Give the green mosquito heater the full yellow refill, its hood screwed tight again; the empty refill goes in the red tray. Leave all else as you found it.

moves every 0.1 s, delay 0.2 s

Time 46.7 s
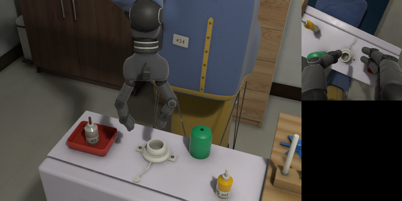C537 R497650430499594466400500501055t500460677i515538678m485538678e425544538

R546499477499493500500
R545500477499493499500
R546499477499493499500e531505476
R545499477499493499500
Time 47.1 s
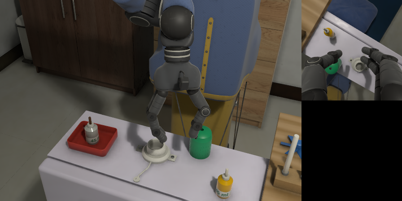C537 R517651420503594466401499490055t500460677i515538678m485538678e439544526

R542500479499493500500
R536503482499494500500
R524507489499496500500
R513509495
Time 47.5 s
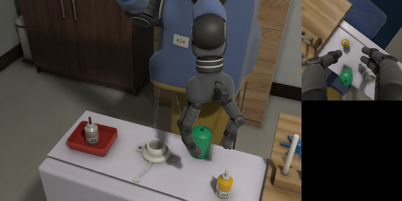C537 R536651410507594467402500479055t500460677i515538678m485538678e454546516

R505506499499499499500
hold
hold
hold
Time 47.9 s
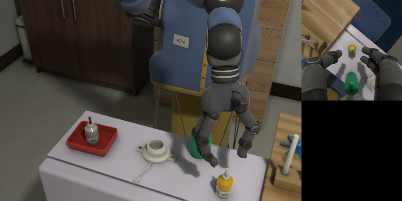C537 R543654406508594466403500476055t500460677i515538678m485538678e458549511

R502506498
R502515495
R502525494
R503529494
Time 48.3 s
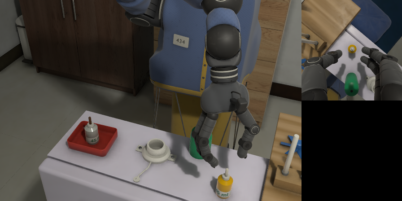C537 R543655406509594466403500475055t500460677i515538678m485538678e458549511

R503527495
R502521497e503510490
R502515499e503507493
R502510500e501507493
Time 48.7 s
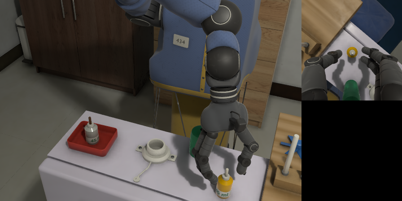C537 R544667403509594466403500475055t500460677i515538678m485538678e458555505

R501505500
hold
hold
hold
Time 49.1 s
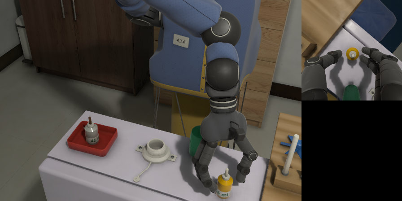C537 R544672402509594466403500475055t500460677i515538678m485538678e459557503

Rt500506500i500495500m500494500
hold
Rt500506500i500495500
Rt500506500i500494500m500494500
Rt500506500i500494500m500494500
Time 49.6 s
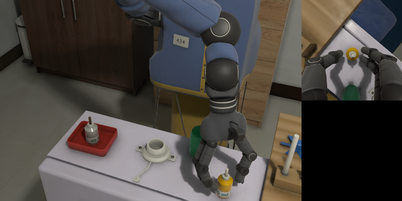C537 R544672402509594466403500475048t500464677i515535678m485534678e459557503

Rt500506500i500494500m500494500
Rt500506500i500494500m500494500
Rt500506500i500494500m500494500
Rt500501500i500498500m500494500
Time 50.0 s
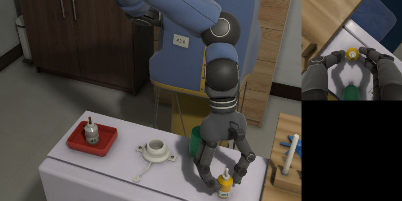C537 R544672402509594466403500475034t500471677i515528678m485528678e459557503

Rt500504499i500497499m500497499
Rt500508497i500494498m500495498
Rt500513495i500491497m500492497
Rt500513495m500491497
Rt500513496i500490497
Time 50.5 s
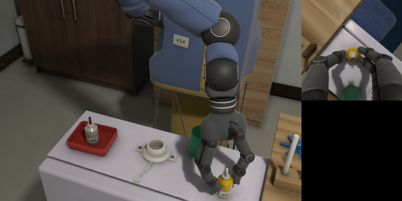C537 R544672402509594466403500475029t500474677i515525678m485524679e459557503

Rm500490497
hold
hold
R501489500
R501478501
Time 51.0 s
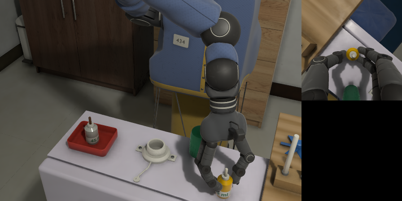C537 R544672402509594466403500475027t500475677i515525678m485524678e459557503

R497467505500501500500
R491463510500502501500
R480471519500503501500
R471484527500504500500
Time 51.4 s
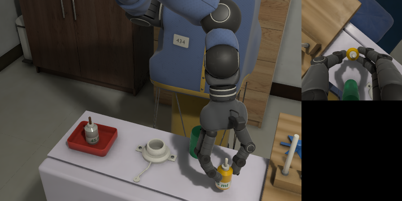C537 R542662403509594466403500476027t500475677i515525678m485524678e458553506

R465494531501505500500
R463498532501505500500e467494524
R464499532501505500500e468495525
R465499533501505500500e468496525
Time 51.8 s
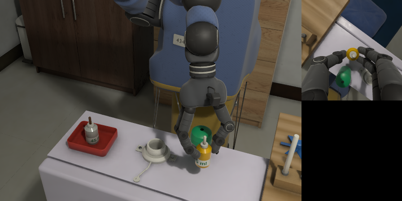C537 R529656415506594465402500483027t500475677i515525678m485524678e447548517

R465499533500505501500
R465499532500505501500
R469501528501504500500
R475502523501504500500
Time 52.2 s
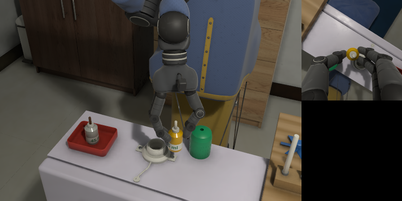C537 R512656429504593464401500490027t500475677i515525678m485524678e433545529

R484507515
R494510507501501501500
R500507502
hold
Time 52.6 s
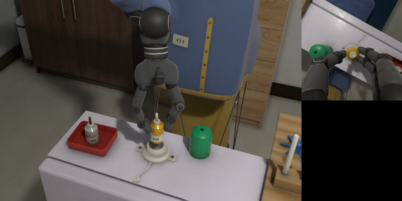C537 R502659437503593464400501494027t500475677i515525678m485524678e422546537

hold
hold
R501499501
hold
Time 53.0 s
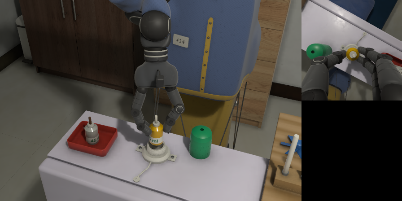C537 R502660437502594465400500495027t500475677i515525678m485524678e422547536

R501500501
hold
hold
hold
R501504500e500501499
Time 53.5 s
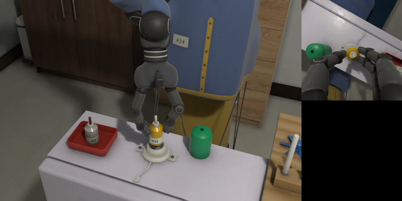C537 R502660437502594465400500495027t500475677i515525678m485524678e422547536

R502509500
R502511501
R501512501
R501512501
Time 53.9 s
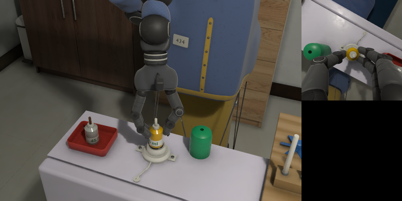C537 R502663437502594465400500495027t500475677i515525678m485524678e422547535

R502511501
R502510501
R501507501
R501503501
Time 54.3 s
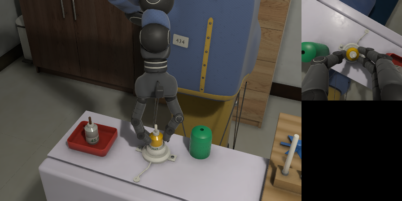C537 R502669437502594465400500495027t500475677i515525678m485524678e422550533

hold
hold
Rt500509497i500492498m500493498
Rt500503499i500497499m500497499
Rt500499500i500501500m500501500
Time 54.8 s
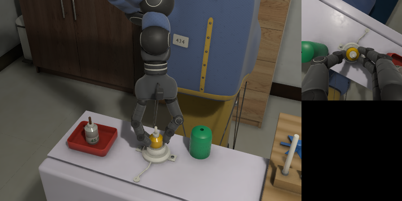C537 R502670437502594465400500495027t500475677i515525678m485524678e422550532

Rt500498500i500502500m500502500
R501500500t500497500i500503500m500504501
Rt500496500i500504500m500505501
Rt500495500i500505500m500506501
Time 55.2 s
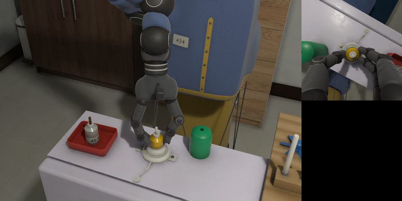C537 R502670437502594465400500495031t500472677i515527678m485526678e422550532

Rt500497500i500502500m500503500
hold
hold
hold
hold
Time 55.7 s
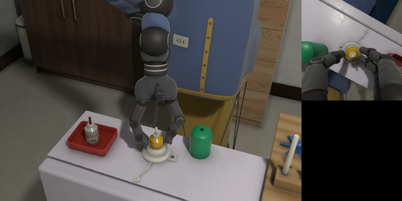C537 R502670437502594465400500495040t500468677i515531678m485531678e421551532

R501489502501500500500t500492500i500507500m500508500
R502477503502499501500t500484500i500516500m500516500
R502463503503499501500t500484500i500517500m500517500e507485514
R506457503505499501500e512482514
R519462502508498501500e524484502
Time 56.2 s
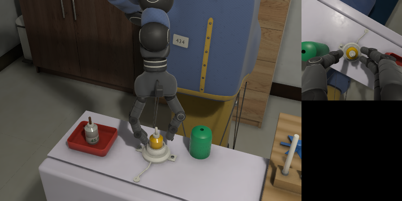C537 R502666438502594466400500494054t500461677i515537679m485537678e422549534

R535474500511496502500e537487486
R546487497512496502500e546492474
R550496497512496501500e548497469
R548501498512496501500
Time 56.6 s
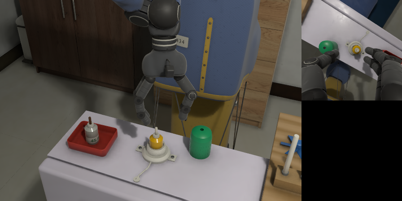C537 R510651439501597477400499490075t500451677i515548678m485548678e432541535

R542502498510497501500
R530505499508498501500
R517508500506498500500
R507506500
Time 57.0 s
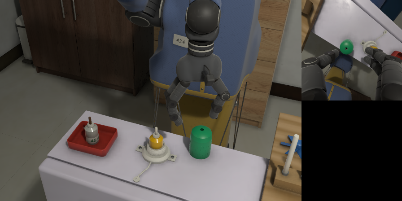C537 R529651438500600494401499485075t500451677i515548678m485549678e453540523

hold
R501499501500500500500
hold
R502500500500499500500
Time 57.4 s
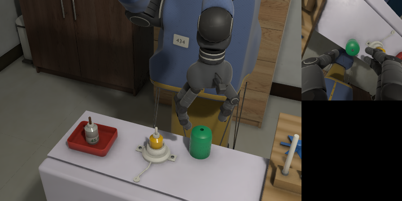C537 R534653438500600500401500483075t500451677i515548678m485549678e458542519

R501504500500496500500
R500509501500492500500
R500519502500491500500
R500528502500492500500
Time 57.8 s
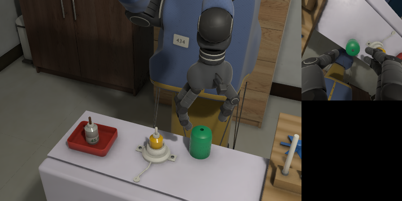C537 R534654438500600500402500480075t500451677i515548678m485549678e458542519

R501531501500495500500
R501529501
R501522501
R502515501
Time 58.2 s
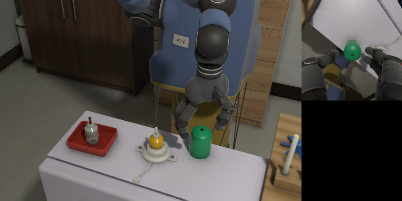C537 R533665438500600500405500469075t500451677i515548678m485549678e456546515

R502507501
hold
hold
hold
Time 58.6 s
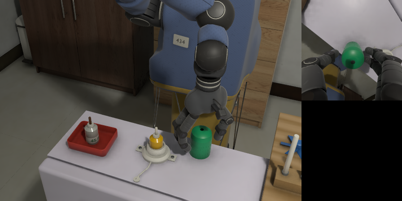C537 R533673438500600500405500469075t500451677i515548678m485549678e455550511

Rt500504500i500496500m500496500
Rt500505500i500495500m500495500
Rm500495500
Rt500505500i500495500m500495500
Rt500505500i500495500m500495500
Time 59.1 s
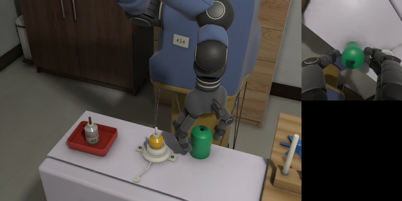C537 R533672438500600500405500469068t500454677i515545678m485545678e455550511

Rt500505500i500495500m500495500
Rt500506500i500494500m500495500
Rt500506500i500494500m500494500
Rt500506500i500494500m500494500
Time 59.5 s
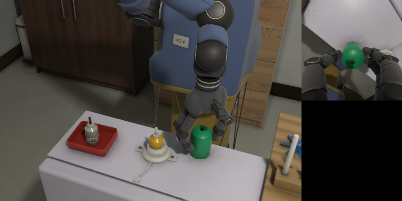C537 R533672438500600500405500469058t500460677i515540679m485540678e455550511

Rt500501499i500499499m500499499
Rt500510497i500493498m500494498
Rt500519495i500486497m500487497
Rt500525493i500481496m500482496
Rt500523493
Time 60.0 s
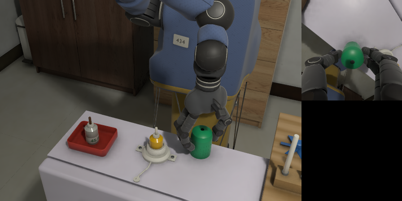C537 R533672438500600500405500469052t500462677i515538678m485537678e455550511

Rt500523493i500481495m500481496
hold
hold
R501488500e504494505
R501476500
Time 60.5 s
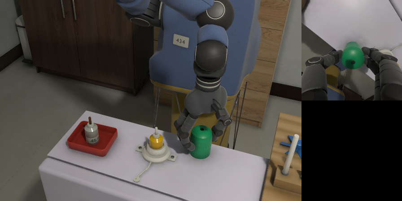C537 R533673438500600500405500469050t500464676i515537678m485536678e455550511

R502463501
R501455501
R499450500
R494451500500498500500
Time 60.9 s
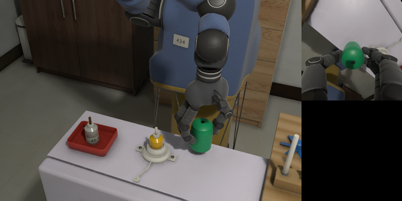C537 R533664438500600500405500469050t500464676i515537678m485536678e456545516

R481460499500495500500
R465471498500493501500
R455485498500492501500
R453496499501491500500
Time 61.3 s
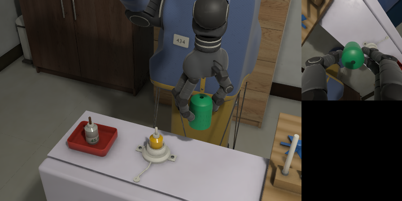C537 R529644438501600500406500466050t500464676i515537678m485536678e457537526

R455502498501491500500
R461506498500492501500e486499509
R477511500e491502503
R492513501500498501500
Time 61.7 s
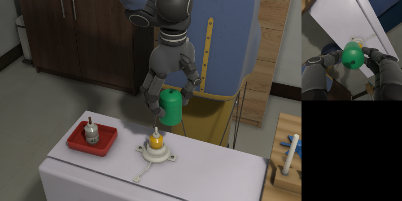C537 R509641437501600500411501454050t500464676i515537678m485536678e449535533

R500509500
hold
hold
hold
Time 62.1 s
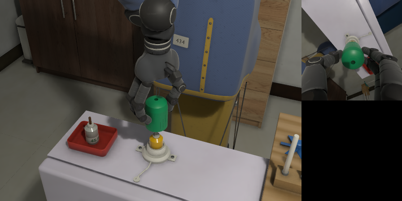C537 R502646437500600500413500450050t500464676i515537678m485536678e446536534

R501499501
R501501501
R501510501
R502521501
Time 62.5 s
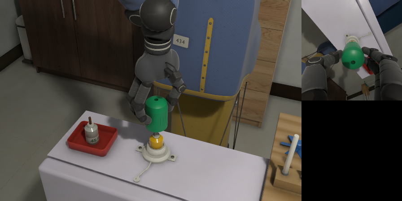C537 R502646437500600500413500450050t500464676i515537678m485536678e446536534

R502530501
R502533501
R502529501
R502522501
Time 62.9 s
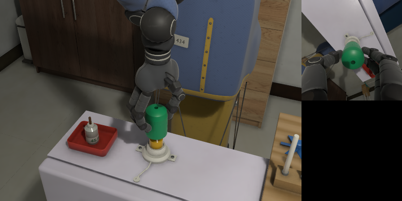C537 R502654437500600500413500450050t500464676i515537678m485536678e443539530

R501515501
R501511501
R501506501
hold
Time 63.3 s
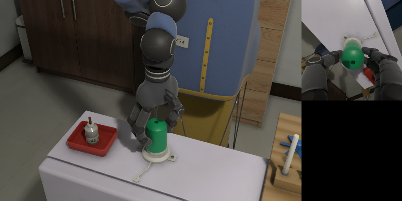C537 R502665437500600500413500450050t500464676i515537678m485536678e441544525

hold
R501501501500511500500
R502500500500523500500
R501500500500535500500e491510493
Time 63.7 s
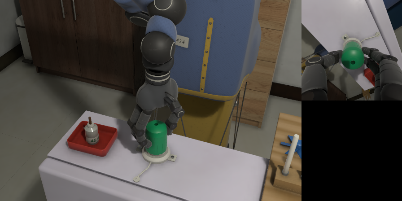C537 R502667437500600500413500450050t500464676i515537678m485536678e440544525

R502500500500545500500
R502500500500550500500
R501500500500551500500
R501500500500551500500e489515490
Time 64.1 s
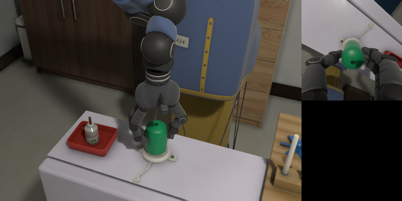C537 R502667436500600500400500497050t500464676i515537678m485536678e437548522

R501500500500551501500
R501500500500550501500
R501500500500550500500
R501500501500551500500e490516492
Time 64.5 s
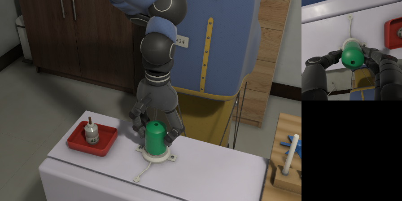C537 R502667436500600500425500567050t500464676i515537678m485536678e432554519

R500500501500551500500
R501500501500551501500
R501500501500550501500e493513492
R501500501500549500500
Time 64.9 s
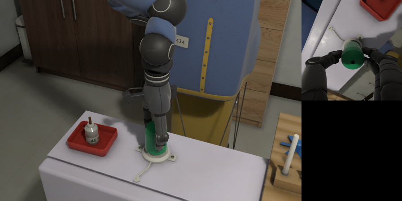C537 R502667436500600500491500600050t500464676i515537678m485536678e427561516

R501500502500548500500
R501500502500548500500e495512493
R501500502500548501500
R502500502500546501500e498506496
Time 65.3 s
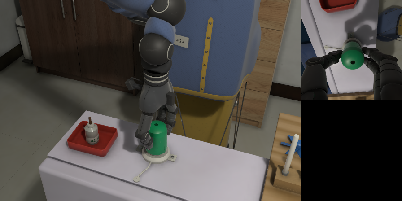C537 R501667436500600500560500580050t500464676i515536678m485536678e424566513

R501500502500545500500e502497501
R502500502500546500500e501499501
R502500502500547500500
R502500502500547500500e498506497
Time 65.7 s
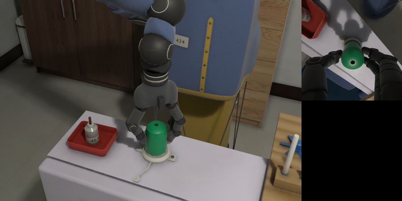C537 R501667436500600500597500523050t500464676i515536678m485536678e423567512

R502500502501546500500e504495501
R502500502501545501500
R503500502500544501500e497507496
R502500502500544500500e497506497
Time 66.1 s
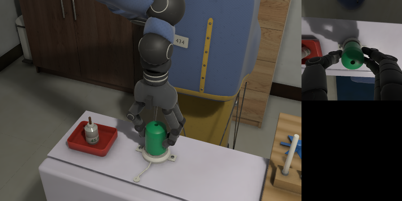C537 R501667437500600500589500455050t500464676i515536678m485536678e423567513

R502500502500540500500e503494503
R502500501500532500500e509483508
R502499501500520500500e509485507
R502499501500509500500
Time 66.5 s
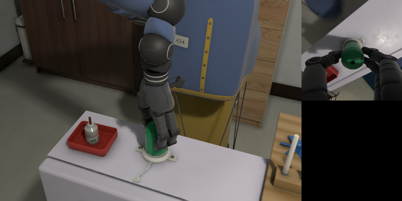C537 R501667437500600500544500410050t500464676i515536678m485536678e423567513

hold
hold
Rt500517496i500487498m500487497e503497500
R502499501500499500500t500505499i500496499m500496499e506493502
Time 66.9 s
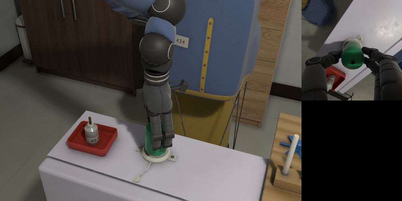C537 R501667437500600500527500404050t500464676i515536678m485536678e425563515

Rt500499500i500501500m500501500e506492503
R502499500500497500500t500498500i500502500m500502500e506493503
R502499500501487500500t500497500i500503500m500503500e506494503
R501499501501476500500t500496500i500504500m500504500
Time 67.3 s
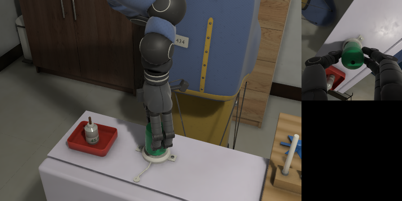C537 R501667437500600500528500404052t500463677i515538678m485537678e427560516

R501499500500463500500t500495500m500504500e505492504
R500499500500455500500
R501498500500454500500t500498500
R501499500500456500500
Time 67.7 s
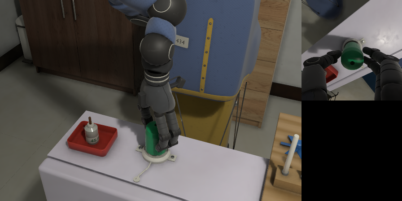C537 R502667437500600500559500419060t500458677i515541678m485541678e430556518

R501498500500456499500
R501498500500454499500
R501499500500452500500e510490505
R501499500500450500500
